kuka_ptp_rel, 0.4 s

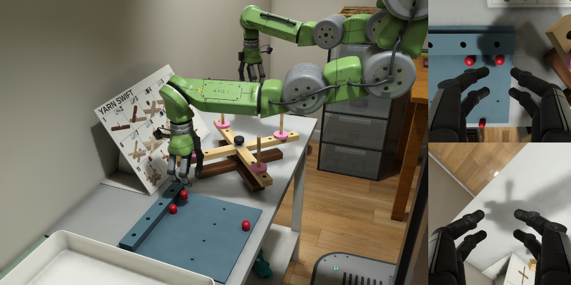R joints 16 6 60 34 43 -124 -109, 557 -332 145, 0 0 -100, -72 70 0, 45, tips 19 -30 147, 18 30 147, -18 30 146, -18 -30 146. L joints 7 7 54 30 37 -112 115, 569 257 88, -1 -1 -100, -8 -100 1, 31, tips 18 24 147, 18 -24 147, -18 -24 147, -18 23 146. Torso joints 780. Base. Camera 143 1050 703, 34 -80 -49, -93 -36 -5

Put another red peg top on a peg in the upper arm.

R: PTP_REL {A1 -0.05, A2 0.08, A3 -0.05, A4 -0.05, A5 -0.04, A6 0.02, A7 0.04}
R: GRIP(44.8)
L: PTP_REL {A1 0.20, A2 0.76, A3 -1.11, A4 -0.39, A5 -0.48, A6 1.03, A7 -0.57}
L: GRIP(31.3)
